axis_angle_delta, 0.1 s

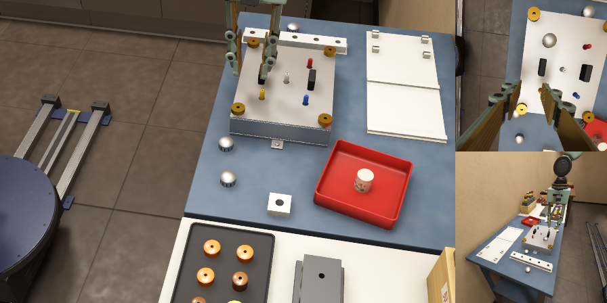R 830 20 124, 1 1 -100, 100 -1 1, 42. Camera 916 -806 782, -10 66 -74, 99 17 1

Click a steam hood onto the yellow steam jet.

position: -1.4 -5.3 -0.5; rotation: -0.78 0.62 -0.05 0.6
